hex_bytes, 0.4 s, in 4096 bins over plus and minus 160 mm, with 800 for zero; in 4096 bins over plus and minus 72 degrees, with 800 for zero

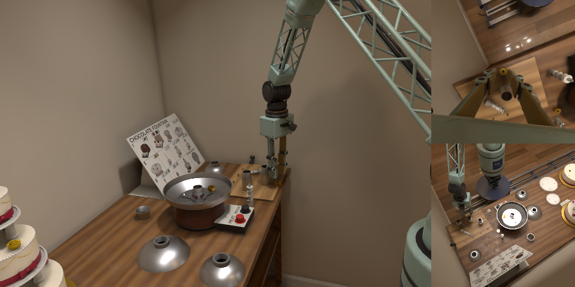R 217 582 1259, 0 100 0, -78 0 -63, 42. Camera 665, -2 33 94, 100 7 0

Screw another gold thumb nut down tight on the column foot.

7FF7FD839800800800C31
